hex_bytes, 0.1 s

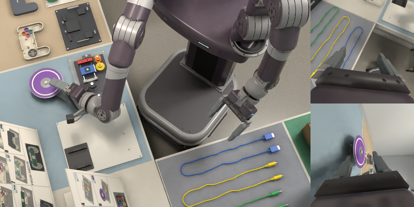R -280 1468 690, -82 28 50, -23 -96 15, 61. L 276 1416 539, -51 74 -43, -59 7 81, 94. Base. Camera 1521, 4 92 40, 100 -4 0

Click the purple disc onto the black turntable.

800800800800800800C69800800800800800800000800800800
